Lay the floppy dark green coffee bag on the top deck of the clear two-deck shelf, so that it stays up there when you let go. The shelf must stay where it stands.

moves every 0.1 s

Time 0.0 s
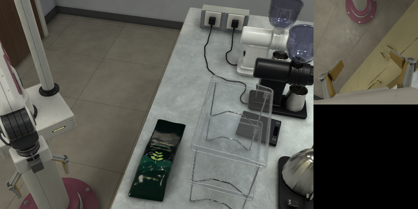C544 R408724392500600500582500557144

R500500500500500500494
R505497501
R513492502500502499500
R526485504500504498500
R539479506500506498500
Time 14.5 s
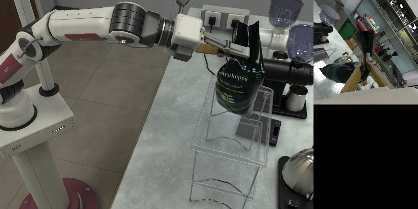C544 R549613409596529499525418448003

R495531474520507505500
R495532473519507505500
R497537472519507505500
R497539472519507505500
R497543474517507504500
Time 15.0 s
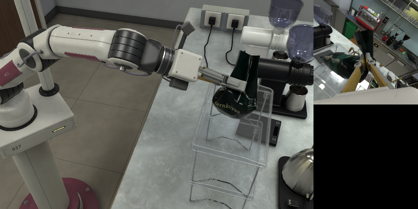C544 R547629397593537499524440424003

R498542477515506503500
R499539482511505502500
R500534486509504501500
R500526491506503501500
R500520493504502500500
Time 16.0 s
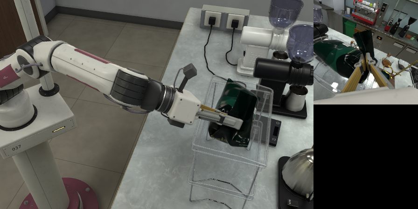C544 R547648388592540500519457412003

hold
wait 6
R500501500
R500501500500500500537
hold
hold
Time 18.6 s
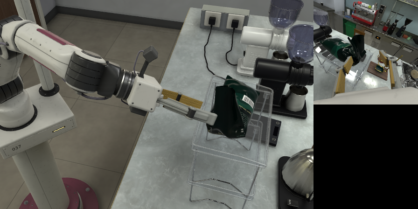C544 R523633383591540499519457412090

R476486498
R486492499
hold
hold
hold
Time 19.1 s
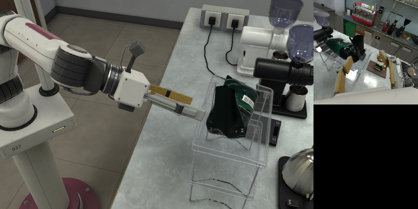C544 R518630382592540500519457412090

hold
hold
hold
hold
hold
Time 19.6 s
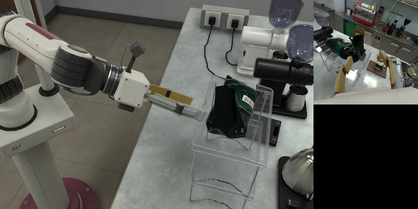C544 R518630382591540500519457412090

done
